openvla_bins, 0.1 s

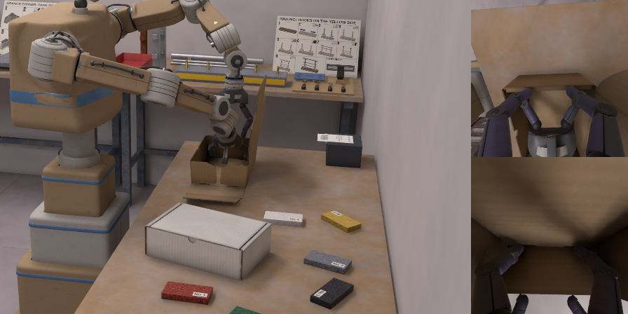R -16 -2 2274, 7 43 90, -99 -9 12, 85, tips 0 -51 146, 0 50 147. L -10 -79 2266, -4 95 32, 99 9 -13, 55, tips 0 36 146, 0 -36 146. Base. Camera 786, 3 -94 -34

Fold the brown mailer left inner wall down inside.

128 127 127 128 128 128 180 128 128 128 128 128 128 128 128 128 128 128 128 112 128 128 128 128 128 128 128 128 128
